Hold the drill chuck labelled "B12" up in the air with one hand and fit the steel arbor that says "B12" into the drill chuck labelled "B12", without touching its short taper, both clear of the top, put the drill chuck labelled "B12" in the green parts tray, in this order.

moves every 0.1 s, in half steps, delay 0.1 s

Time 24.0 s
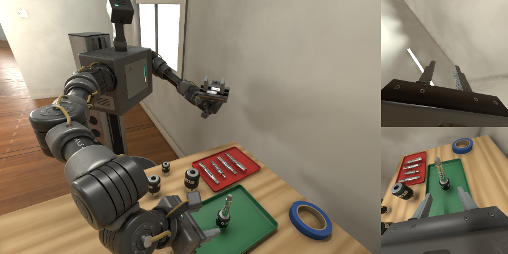C532 R518609310568558545555500417062e433564332 L522547392482430431597499475045e513606502

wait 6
R500500500
hold
R501500501
hold
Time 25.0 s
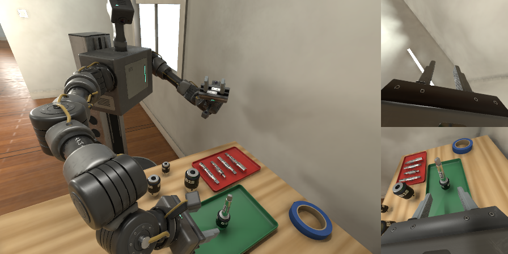C532 R518609310568558545556500417062e433563332 L522547392482430430597499475045e513606502

hold
hold
hold
hold
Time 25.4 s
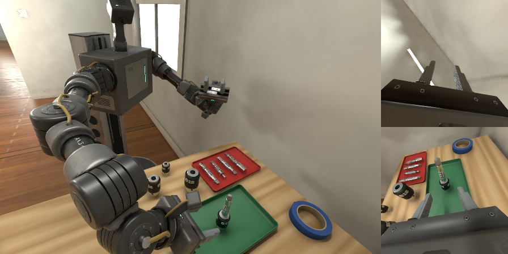C532 R518609310568558546556500417062e433563332 L522547392482430430597499475045e513606502

hold
hold
hold
hold
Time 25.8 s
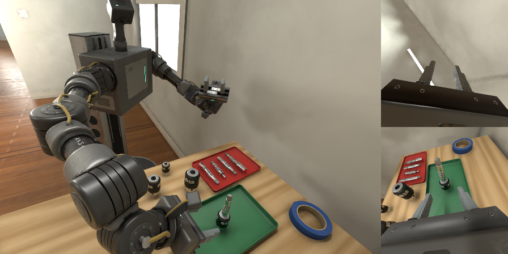C532 R518609310568558546556500417062e433563332 L522547392482430430597499475045e513606502

done
